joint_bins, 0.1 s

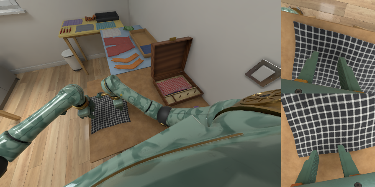R joints 30 -2 -36 92 132 150 -105, 418 -41 80, -1 0 -100, 99 -12 0, 37. L joints 55 28 -69 95 92 -112 -1, 442 127 81, 0 0 -100, 99 -14 0, 37. Torso joints 393. Base. Camera 112 -32 619, 51 -25 -82, -45 -89 0

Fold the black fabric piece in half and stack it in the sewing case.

132 125 133 119 130 122 127 86 130 124 129 118 128 129 122 86 128 128 128 128
